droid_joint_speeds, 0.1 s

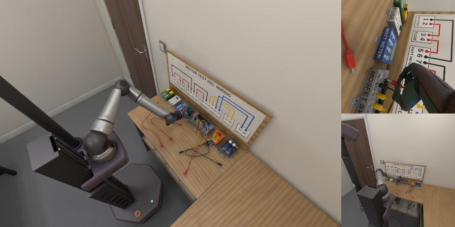R joints -39 84 -59 100 -15 -56 2, 680 -47 915, 65 -50 -58, 61 79 -1, 1, tips 18 35 106, 18 57 108, 6 45 62, -10 43 56, -22 42 51. Torso joints 778. Base. Camera 174 -523 1862, 33 50 -80, 78 -62 -7

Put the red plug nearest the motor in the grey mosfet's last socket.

[0.02, 0.08, 0.01, -0.10, 0.19, 0.00, -0.10, 1.00, 0.000, 0.000, 0.000, 0.000, 0.000, 0.000, 0.000, 0.000, 0.000, 0.000, 0.000, 0.000, 0.000, 0.000, 0.000, 0.000, 0.000, 0.000, 0.00]
